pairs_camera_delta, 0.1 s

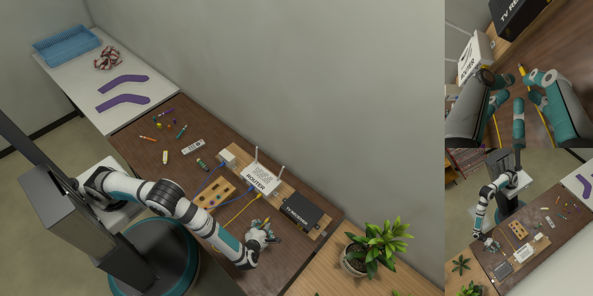R 187 368 1225, 39 -22 89, -54 73 41, 30, tips 0 -23 147, 22 -7 147, 13 19 146, -13 18 147, -22 -7 147. Base. Camera 2049, -5 -60 -80

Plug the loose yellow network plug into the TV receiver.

position x=+6 y=+17 z=+6 rotation rx=-1.6 ry=-2.7 rz=+0.9 grip=+1 thumb thumb_x=+0 thumb_y=+0 thumb_z=+0 index index_x=+1 index_y=+0 index_z=+0 middle middle_x=+0 middle_y=+0 middle_z=+0 ring ring_x=+0 ring_y=+0 ring_z=+0 little little_x=+0 little_y=+0 little_z=+0 | base forward=+0 left=+0 turn_left=+0.0
